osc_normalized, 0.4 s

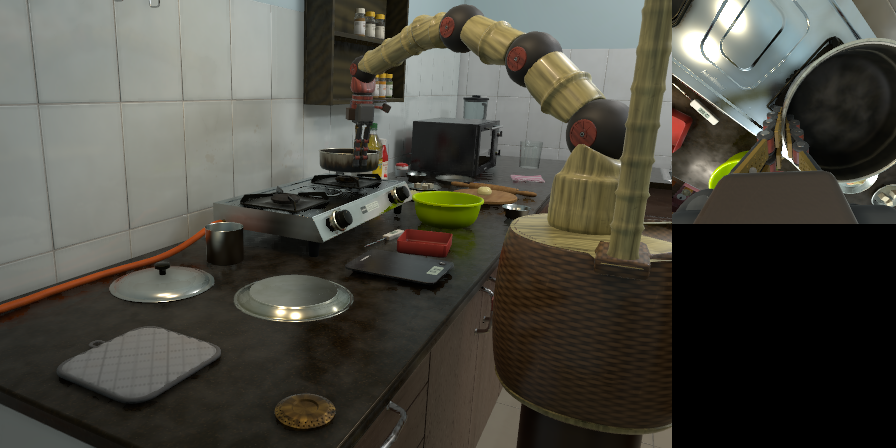R 733 -417 192, 4 -3 -100, 70 -71 5, 3. Base. Camera 7 1172 425, 44 -87 -25, -89 -46 2

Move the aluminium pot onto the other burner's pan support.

[-0.008, 0.002, -0.086, 0.000, 0.000, 0.000, 1.00, 0.000, 0.000, 0.000]
